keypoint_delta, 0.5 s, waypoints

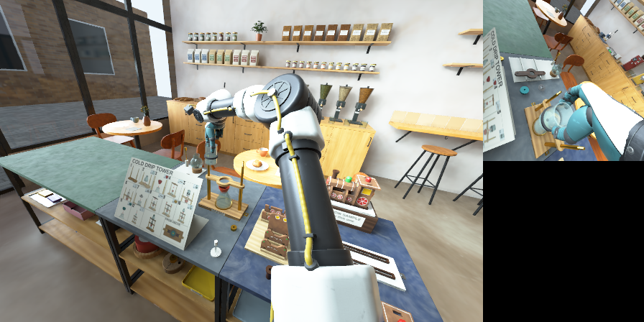R -111 275 696, 0 100 0, -31 0 95, 45, tips 15 15 124, 24 75 125, 7 74 125, -10 43 56, -22 42 51. Base. Head -57 23. Camera 1416, 3 43 90, 100 -7 0

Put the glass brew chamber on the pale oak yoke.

R552609567490501512510501487t501519497i499490498m500491498r500500500l501499501 B500500500 E500500
